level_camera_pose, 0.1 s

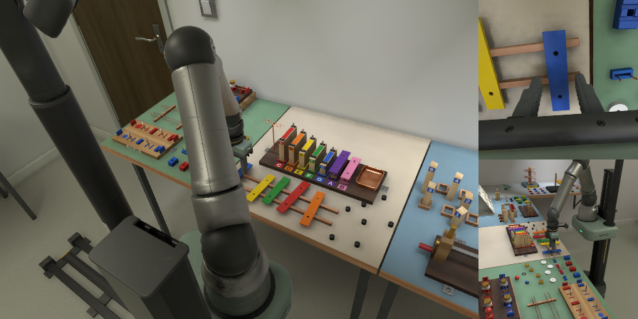R -95 765 845, 0 100 0, -81 0 59, 42. Base. Camera 810, -8 65 76, 99 12 0
R476691461500600500419500559042 B500500500

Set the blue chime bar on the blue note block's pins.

R476695461
